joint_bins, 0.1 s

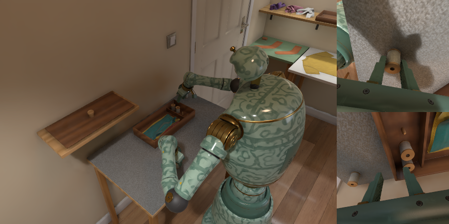R joints 62 23 -52 82 70 -105 75, 630 -164 93, 38 0 -92, 0 100 0, 42. L joints 10 53 -24 130 94 -104 -12, 325 229 34, -2 -32 -95, 100 0 -2, 29. Torso joints 278. Base. Camera -253 897 1106, 53 -56 -63, -74 -67 -3

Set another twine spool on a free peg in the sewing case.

128 133 131 124 129 133 119 97 128 128 128 128 128 128 128 56 128 128 128 128
